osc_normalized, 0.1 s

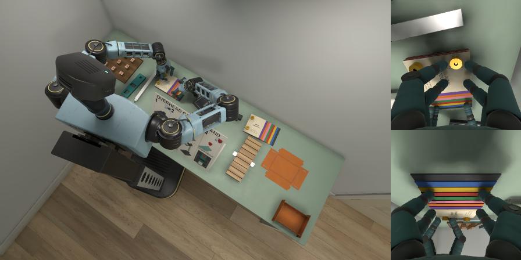R 454 -74 790, 13 56 -82, -98 21 0, 69, tips 18 -42 131, 19 43 131, -19 44 131, -19 -44 131. L 510 31 800, -3 -8 -100, 93 -37 0, 26, tips 19 21 131, 19 -21 131, -19 -21 131, -19 21 131. Base. Camera -109 -419 2009, 27 12 -95, 35 -94 -2

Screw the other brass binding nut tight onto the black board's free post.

[0.000, 0.000, 0.000, 0.000, 0.000, 0.000, -0.31, 0.000, 0.000, 0.000, 0.000, 0.000, 0.000, 0.000, 0.000, 0.000, 0.000, 0.000, 0.000, 0.024, 0.002, -0.002, 0.001, 0.002, 0.329, 0.53, 0.000, 0.000, 0.000, 0.000, 0.000, 0.000, 0.000, 0.000, 0.000, 0.000, 0.000, 0.000, 0.000, 0.000, 0.000]
